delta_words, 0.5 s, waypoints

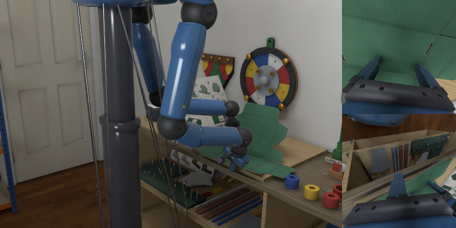R 259 652 1381, -2 84 55, -67 -42 62, 0. L 296 649 1562, 14 98 16, -74 0 68, 93. Base. Camera 685, 0 29 96, 100 0 0

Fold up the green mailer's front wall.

R right 46 up 34 away 50 tipaway 0 open 1 L down 12 away 1 cw 1 tipleft 1 open 1 B500500500
